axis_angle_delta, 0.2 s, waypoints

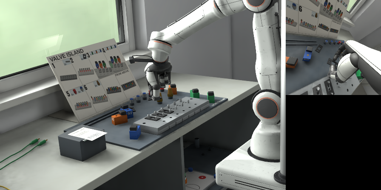R 586 -34 69, 1 -1 -100, 72 -70 1, 10, tips 25 44 154, 25 87 156, 9 63 90, -15 60 80, -31 59 73. Base. Camera -564 1422 656, 61 -74 -29, -78 -62 -8

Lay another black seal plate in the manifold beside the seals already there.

position: -1.1 0.0 0.2; rotation: 0.00 -0.01 1.00 16.3; gripper: 0.0; thumb: 0.0 0.5 -0.2; index: 0.1 -0.5 -0.3; middle: 0.0 0.0 0.0; ring: 0.0 0.1 -0.1; little: 0.1 0.0 0.1
base: 0.0 0.0 0.0
